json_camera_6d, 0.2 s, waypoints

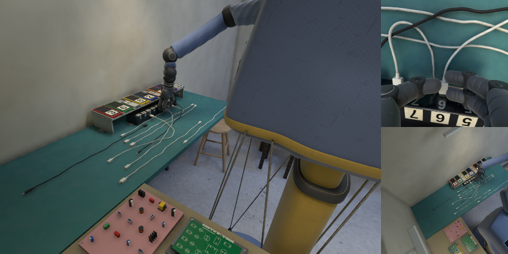R -162 -116 1407, -15 79 59, -49 46 -74, 6, tips 0 -17 159, 15 9 161, -15 14 161. Base. Camera 629, 5 -87 -49
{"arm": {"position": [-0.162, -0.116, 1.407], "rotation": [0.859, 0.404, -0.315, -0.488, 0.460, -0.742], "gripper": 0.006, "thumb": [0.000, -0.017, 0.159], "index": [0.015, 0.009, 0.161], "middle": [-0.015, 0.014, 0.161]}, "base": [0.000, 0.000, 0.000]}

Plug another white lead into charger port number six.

{"arm": {"position": [-0.165, -0.117, 1.408], "rotation": [0.866, 0.391, -0.313, -0.488, 0.518, -0.703], "gripper": 0.000, "thumb": [0.000, 0.003, 0.146], "index": [0.015, -0.008, 0.150], "middle": [-0.015, -0.005, 0.150]}, "base": [0.000, 0.000, 0.001]}
